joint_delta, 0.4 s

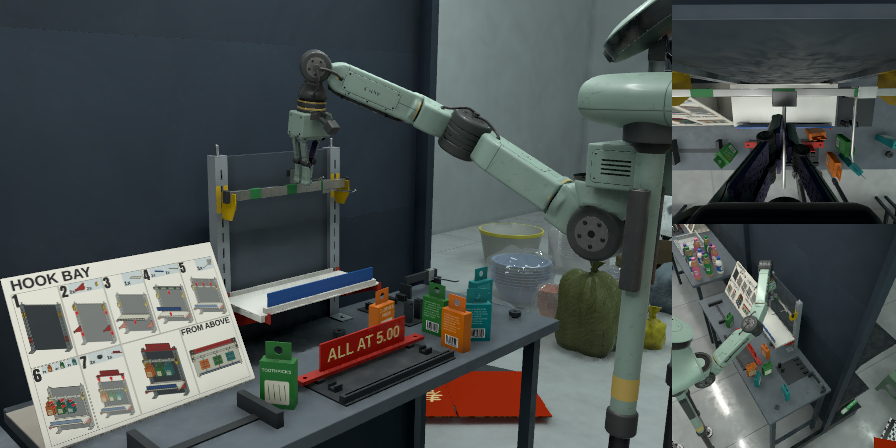R joints 1 118 -84 50 -79 107 -128, 799 277 387, 15 0 -99, -1 -100 0, 3. Torso joints 618. Base. Camera -335 1269 575, 71 -68 -19, -69 -72 0

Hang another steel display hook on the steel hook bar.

R503487502499505494494497 B500500500
